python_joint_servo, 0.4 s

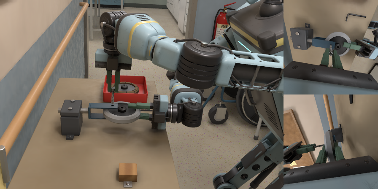R joints 77 5 -91 98 -40 -96 -1, 540 41 72, 100 -7 1, 1 -1 -100, 24. L joints 122 9 -85 62 91 -97 139, 603 52 159, 1 1 -100, -100 8 -1, 12. Torso joints 405. Base. Camera 588 984 580, -8 -90 -43, -100 6 6
right.servo_j([1.348, 0.091, -1.582, 1.702, -0.700, -1.681, -0.026])
right.gripper.move(0.024)
left.servo_j([2.125, 0.164, -1.489, 1.090, 1.591, -1.696, 2.423])
left.gripper.move(0.012)
torso.move(0.405)
base.move(0.000, 0.000, 0.000)

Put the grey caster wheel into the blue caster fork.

right.servo_j([1.375, 0.097, -1.574, 1.656, -0.669, -1.636, -0.001])
right.gripper.move(0.000)
left.servo_j([2.124, 0.164, -1.489, 1.091, 1.591, -1.695, 2.424])
left.gripper.move(0.000)
